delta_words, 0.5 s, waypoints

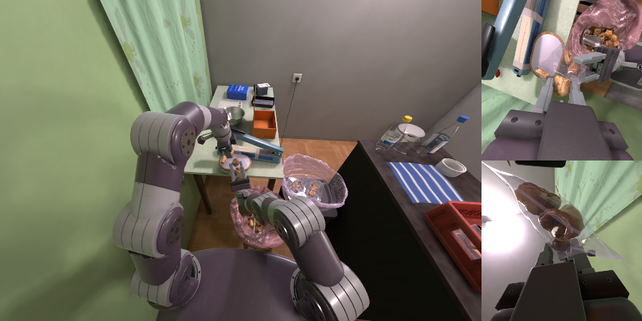R -23 586 498, -22 -72 66, -97 18 -13, 39. L -52 524 522, 13 96 23, 4 23 -97, 33. Base. Head 5 48. Camera 1497, 0 74 67, 100 0 0

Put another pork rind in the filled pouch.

R right 0 close 1 L right 1 down 4 close 2
